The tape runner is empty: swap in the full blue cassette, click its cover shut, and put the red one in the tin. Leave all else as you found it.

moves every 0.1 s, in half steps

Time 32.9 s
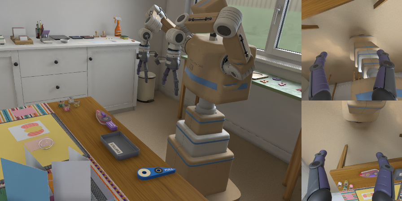C522 R496607614500600500534500406126t500426646i500574647e510525667 L530596545500600500466500594126t500575646i500426647e578515517

R502498501 L502498501
B501500501
B505499502
B510498504
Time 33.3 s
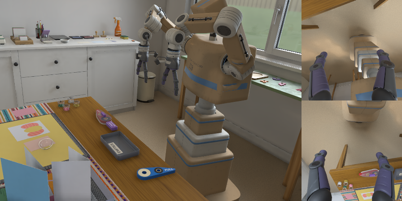C522 R495607613500600500535500406126t500426646i500574647e509525666 L529596544500600500465500594126t500575646i500426647e577515516

B516497506
B521496508
B525496510
B529495512
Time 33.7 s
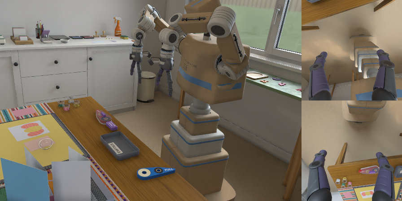C522 R485607609500600500537500407126t500426646i500574647e499525662 L522596541500600500463500593126t500575646i500426647e571515515

B534494514
B536494515
B539494516
B542493517
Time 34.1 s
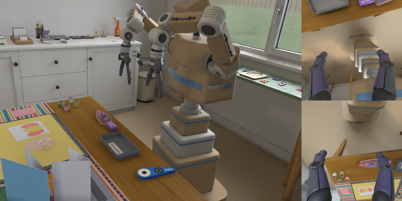C522 R470607600500600500541500409126t500426646i500574647e482525655 L510596534500600500459500591126t500575646i500426647e561515510

B545492518
B545493518
B546493519
B546492519
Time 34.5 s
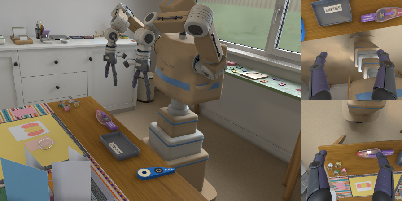C522 R452607589500600500546500411126t500426646i500574647e461525645 L495596525500600500454500589126t500575646i500426647e548515505

B546492519
R500498503 B544493518
B543493518
B540493516
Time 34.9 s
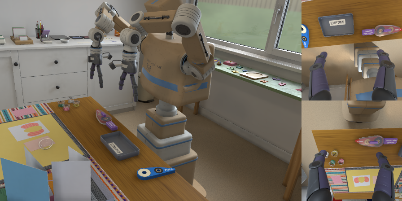C522 R435607578500600500551500414126t500426646i500574647e441525633 L481596516500600500449500586126t500575646i500426647e535515498

B538493515
B534494514
B530495512
B526496511
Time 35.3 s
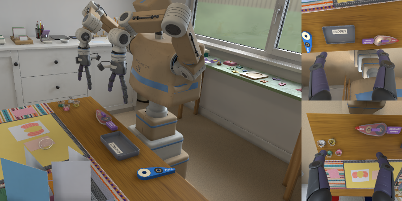C522 R422607569500600500554500416126t500426646i500574647e425525624 L471596509500600500445500584126t500575646i500426647e525515493

B521497509
B517497507
B512498505
B506499503
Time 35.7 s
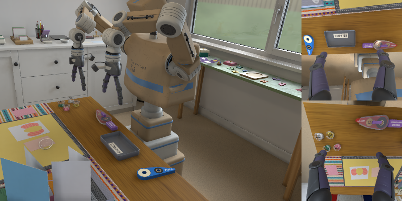C522 R417607564500600500556500417126t500426646i500574647e418525619 L467596505500600500444500583126t500575646i500426647e521515490

hold
hold
hold
hold
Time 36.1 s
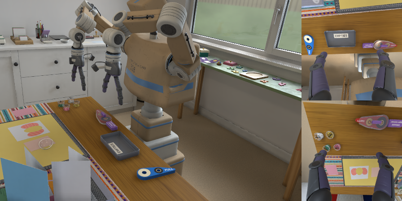C522 R417607564500600500556500417126t500426646i500574647e417525618 L467596505500600500444500583126t500575646i500426647e520515489

R506502499498494499500t500504500i500496500 L499502504500494500500t500496500i500505500
R511504498498486499500t500512500i500488500 L502508511502486501500t500488500i500512500
R522510497496474499500 L500518520505474504500t500488500i500512500
R534518491492462497500t500510499i500490499 L499526529508462503500t500490500i500511500
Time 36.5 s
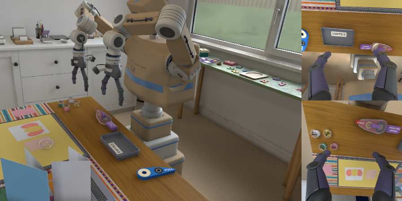C522 R421609563501600498567498426109t500437646i500562647e417525618 L467599508499600502433497574108t500563646i500438647e520517488

R543524485491448496500t500507500i500490500 L497536538508450503500t500493500i500511500
R550530482488438496500t500506500i500489500 L497546545510438503500t500495500i500511500
R556532482487432498500t500505500i500489500 L496550549513432502500t500495500i500511500
R559532481486430499500t500506500i500496500e498514486 L498550550516428502500t500494500i500511500
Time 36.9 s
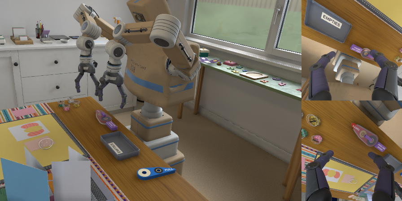C522 R432616558506599491593491465089t500445646i500550647e416528617 L466610517495599509407492535089t500556646i500451647e515524483

R559534481484428501500t500507500i500496500e501512486 L498550550517428500500t500493500i500511500
R557534483482430501500t500501500i500498500e500516483 L496550549516430499500t500492500i500511500
R556532482482432501500t500507501i500481499 L496550549517432497500t500492500i500512500
R553530482483436503500t500501500i500498500 L497548548518434496500t500492500i500505500e474540491
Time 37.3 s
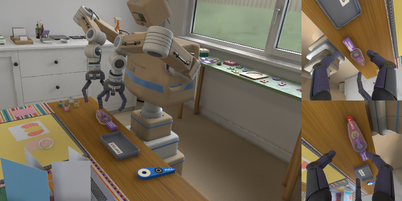C522 R444624554511598483598492517073t500451647i500541647e416531613 L464621528489598517402492484066t500546646i500464647e510534480

R548528486485444504500t500503500 L498540540516442495500t500492500i500505500
R541524488485452504500t500501499 L497534535514450495500t500492500i500504500
R532518491488462503500 L499526529510460497500t500498500i500502500
R525512493490472503500 L501520523510470497500t500490498i500518496
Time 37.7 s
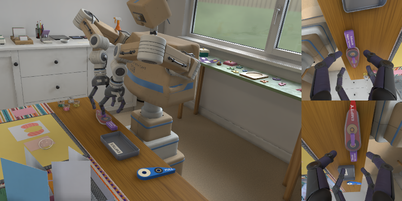C522 R452629551515597478587498549077t500453646i500546647e417534609 L463628535486597521413498451055t500539646i500467647e505540480

R518506496493482502500 L501512516507482498500t500495500i500501500
R508504499496490502500 L500506507503490500500t500495500
R504500501497494500500 L501502506502494501500
hold
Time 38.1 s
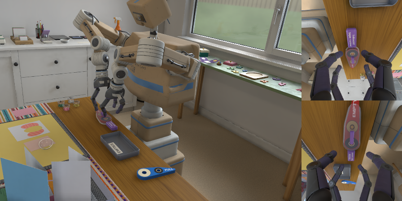C522 R454630550515596477583500556077t500453646i500546647e417535608 L463630536484596523417500444047t500533646i500469647e504543479

R502498501500500500500 L500498503500500500500
hold
hold
L502496501
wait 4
R500496503
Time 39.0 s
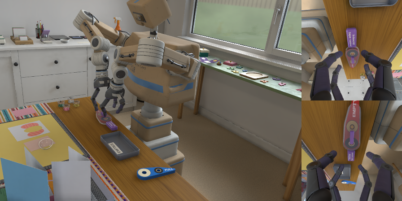C522 R454630550515596477583500555077t500453646i500546647e417535607 L463630536485596523417500445048t500533646i500468647e504543479

R502494504 L502496504
hold
hold
hold
R501516498 L499506504
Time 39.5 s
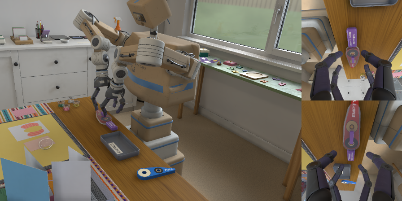C522 R454630550515596477583500555077t500453646i500546647e417535608 L463630536485596523417500445048t500533646i500468647e504543479

R504534495 L497518508
R504550495 L493536510
R503560500e501540476 L492550511
R502548501 L496552509
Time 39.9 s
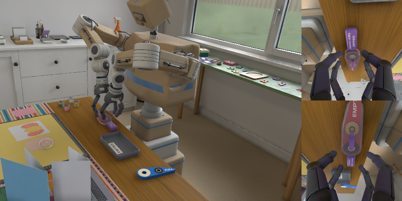C522 R454640549515596477583500555077t500453646i500546647e417542603 L462637538485596523417500445048t500533646i500468647e500548481

R502530501 L501544506
R502512501 L503530502e493520500
R502504504 L502518501
R500500503 L502506501
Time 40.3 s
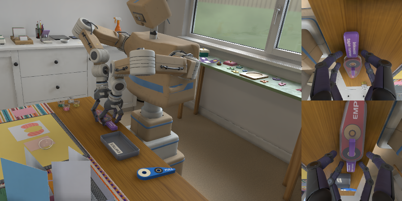C522 R454644549515596477583500555077t500453646i500546647e417545602 L462645538485596523417500445048t500533646i500468647e497553481

L502502501
hold
hold
hold
Rt500506500i500495500 Lt500495500i500506500
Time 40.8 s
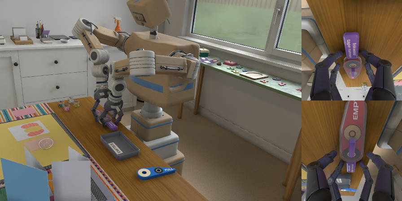C522 R454645549515596477583500555077t500453646i500546647e417545602 L462646538485596523417500445048t500532646i500468647e497554481

hold
Lt500495500
Rt500505500i500495500 Lt500495500i500506500
Rt500505500i500495500 Lt500495500i500506500
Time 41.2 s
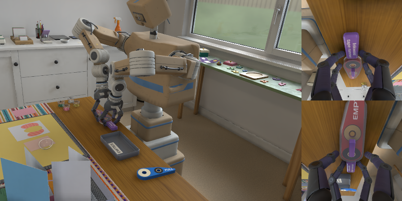C522 R454645549515596477583500555064t500460646i500541647e417545602 L462646538485596523417500445034t500526646i500475647e497554481

Ri500495500 Lt500495500i500506500
Rt500505500i500495500 Lt500495500i500506500
Rt500500501i500499500 Lt500494498i500509497
Rt500512498i500482496 Lt500483493i500526488
Rt500525494i500464489 Lt500472487i500541477
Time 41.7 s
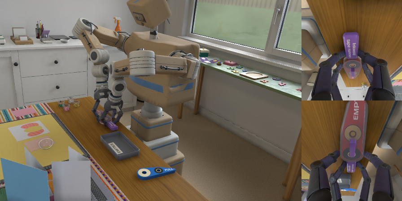C522 R454645549515596477583500555058t500463646i500537647e417545602 L462646538485596523417500445027t500522646i500479647e497554481

Rt500534488i500452480 Lt500469484i500544473
Ri500454481 Lt500469484
Rt500535488i500452480 L502500501
Rt500534488 L502506501t500470485
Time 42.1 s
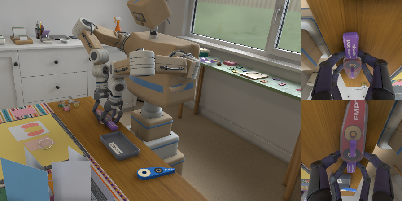C522 R454645549515596477583500555054t500465646i500536646e417545602 L462646538485596523417500445025t500521645i500479646e497554481

L502510501
L502514501
R502494501 L502516501
R502490501 L502516501
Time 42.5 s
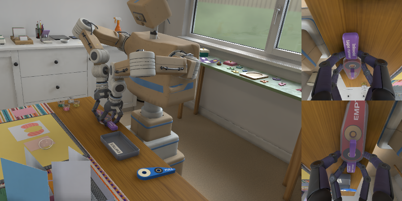C522 R454645549515596477583500555054t500465646i500536646e417545602 L462646538484596523417500445025t500520645i500479646e497554481

R502482501
R502472501
R500466503
R500458503
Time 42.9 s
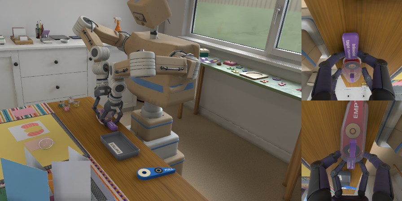C522 R454640549515596477583500555054t500465646i500536646e417542603 L462646538484596523417500445025t500520645i500479645e497555481

R499460502 L503512502
R502470501 L503506502
R500482503 L503502502
R500488503 L502502501
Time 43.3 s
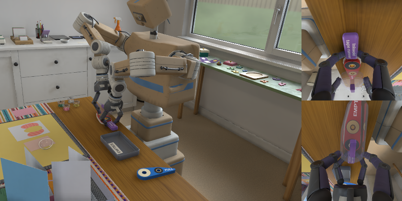C522 R454634549515596477583500555054t500465646i500536646e417538605 L462646538484596523417500445025t500520645i500479646e497554481

L502502501
R502496501
hold
hold
L502498501
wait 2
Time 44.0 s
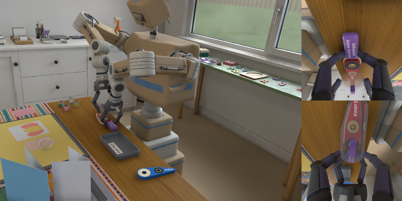C522 R454633549515596477583500555054t500465646i500536646e417538606 L462646538485596523417500445025t500520645i500479646e497554481

hold
R495496514 Lt500481493i500529488
R485496527 Lt500497499i500506499
R470494547 Lt500502500i500499500
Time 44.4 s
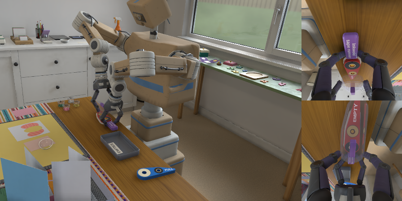C522 R452633553515596477583500555054t500465646i500536646e416537608 L462646538485596523417500445027t500522645i500478646e497554481

R457492568 L500496503t500503500i500497500
R448490584 L500486503t500507500i500492500
R442490592e462490596 L497474508498500499500t500518500i500482500
R444490590e468490601 L484470528495500496500t500515500i500485500
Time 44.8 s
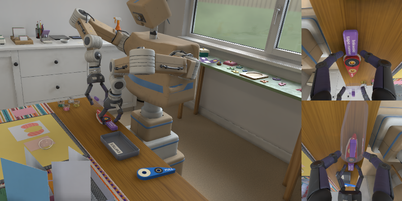C522 R440631571515596477583500555054t500465646i500536646e407535625 L461643539485596522417500445051t500534645i500467647e497552481

R448490584e476498597 L469472552494500495500t500509501i500490500
R457492572e483502584 L460478565491500496500i500497500
R466492557e490502567 L459488569489500494500
R478494536 L467506555491500496500
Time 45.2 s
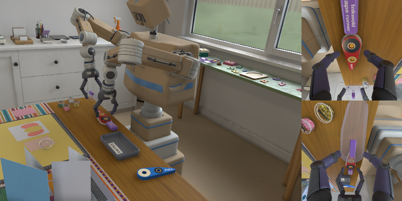C522 R431630585516596476583500555054t500465646i500536646e403535644 L452640553490598516417500445061t500539646i500461646e486548497

R487496521 L479520539
R496496509 L491522516498500499500
L500518503500500500500
R502498501 L503512500
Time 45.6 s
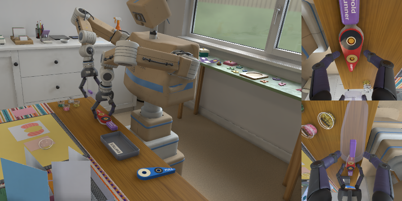C522 R429630587516596477583500555054t500465646i500536646e402535648 L450644556491599514417500445061t500539646i500461646e482551504

hold
L503500500
hold
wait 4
R504496498 L504498498
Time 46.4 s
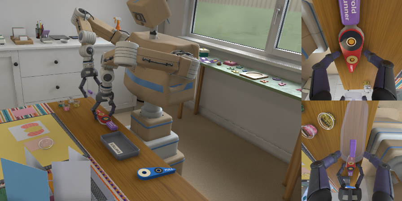C522 R429630587516596477583500555054t500465646i500536646e402535648 L450645556491599514417500445061t500539646i500461646e482552504

R505496496
hold
R503498500
hold
Lt500495500i500505500
hold
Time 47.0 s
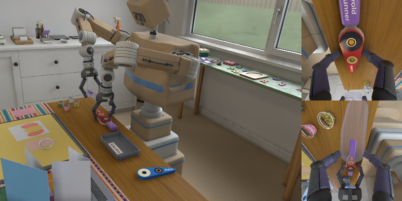C522 R430630587516596477583500555054t500465646i500536646e402535648 L450645556491599514417500445060t500538646i500462647e482552504

Lt500495500i500505500
Lt500495500i500505500
Lt500494500i500505500
Lt500494500i500505500
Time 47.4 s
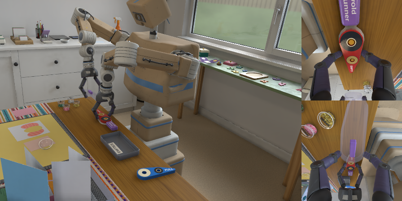C522 R430630586516596477583500555054t500465646i500536646e402535648 L450645556491599514417500445047t500531646i500468647e482552504

Lt500494500i500505500
Lt500499500i500501500
Lt500493498i500510498
Lt500486495i500521494
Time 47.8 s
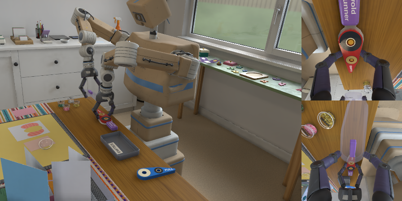C522 R430630586516596477583500555054t500465646i500536646e402535648 L450645556491599514417500445041t500528646i500470647e482552504

L503496500t500481494i500527491
L503488500
L503476500t500482494i500528491
L502462491
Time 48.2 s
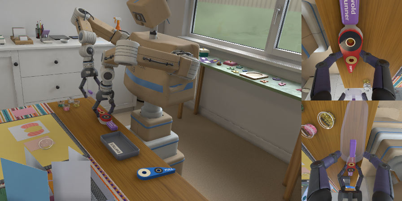C522 R430630586516596477583500555054t500465646i500536646e402535648 L450642556491599514417500445039t500527646i500471646e482550504

L497454478
L491468451
L486486425
L484498411
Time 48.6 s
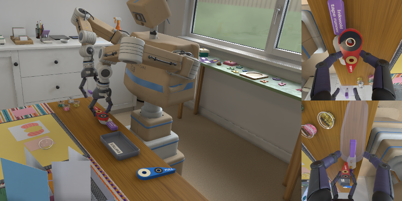C522 R430630586516596477583500555054t500465646i500536646e402535648 L448637543491598515417500445039t500527646i500471646e487546497

L484500411
L483506415
L485514422e519508471
L492528447e507516483
